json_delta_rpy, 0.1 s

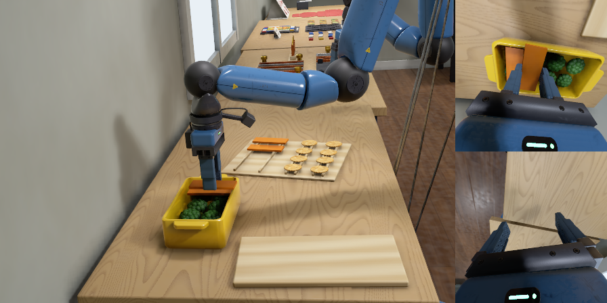R 332 -345 160, 11 -6 -99, 72 70 4, 94. L 421 494 90, -1 -1 -100, -22 98 -1, 37. Base. Camera -137 1526 568, 42 -84 -33, -90 -42 -7

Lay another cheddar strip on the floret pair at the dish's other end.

{"left": {"position": {"x": -2.7, "y": 22.4, "z": 0.3}, "rotation": {"roll": 0.0, "pitch": -0.2, "yaw": 0.7}, "grip": 0.38}}
